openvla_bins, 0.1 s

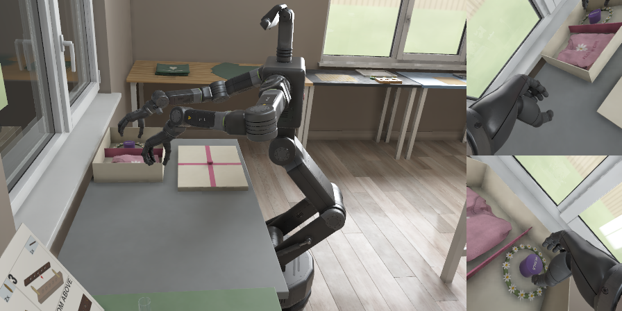R -493 -101 1929, -29 89 36, -89 -11 -44, 69, tips 15 5 125, 21 89 125, 4 89 125, -12 90 122, -27 91 109. L -278 21 1493, -5 91 42, 96 16 -23, 31, tips 15 -24 124, 21 -70 126, 4 -70 126, -13 -70 121, -27 -72 109. Base. Camera 812, 5 -91 -41

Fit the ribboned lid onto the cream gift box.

132 120 124 128 125 124 172 128 123 128 128 129 128 128 129 128 128 127 128 128 127 128 128 128 128 128 128 128 84 128 128 128 128 128 128 128 128 128 128 128 128 128 128 128 128 128 128
